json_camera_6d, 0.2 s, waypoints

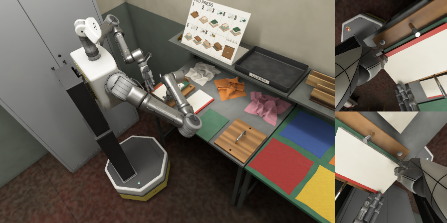R -36 -172 1620, -64 -24 73, 22 85 48, 20, tips 30 104 101, 28 152 108, 6 128 133, -19 157 105. L -79 -210 1665, 71 66 -26, 25 -58 -78, 21, tips 30 -105 101, 29 -155 105, 6 -128 133, -18 -153 109. Base. Camera 2050, -14 -64 -76
{"right": {"position": [-0.036, -0.172, 1.620], "rotation": [0.733, -0.467, 0.494, 0.219, 0.850, 0.479], "gripper": 0.020, "thumb": [0.030, 0.104, 0.101], "index": [0.028, 0.152, 0.108], "middle": [0.006, 0.128, 0.133], "ring": [-0.019, 0.157, 0.105]}, "left": {"position": [-0.079, -0.210, 1.665], "rotation": [0.662, -0.485, 0.571, 0.246, -0.579, -0.778], "gripper": 0.021, "thumb": [0.030, -0.105, 0.101], "index": [0.029, -0.155, 0.105], "middle": [0.006, -0.128, 0.133], "ring": [-0.018, -0.153, 0.109]}, "base": [0.000, 0.000, 0.000]}

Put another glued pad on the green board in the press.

{"right": {"position": [-0.072, -0.157, 1.613], "rotation": [0.726, -0.433, 0.534, 0.184, 0.871, 0.456], "gripper": 0.020, "thumb": [0.030, 0.104, 0.102], "index": [0.029, 0.155, 0.104], "middle": [0.006, 0.128, 0.133], "ring": [-0.019, 0.157, 0.105]}, "left": {"position": [-0.098, -0.182, 1.646], "rotation": [0.661, -0.442, 0.607, 0.282, -0.603, -0.746], "gripper": 0.021, "thumb": [0.031, -0.104, 0.101], "index": [0.029, -0.155, 0.105], "middle": [0.006, -0.128, 0.133], "ring": [-0.019, -0.157, 0.105]}, "base": [0.000, 0.000, 0.000]}
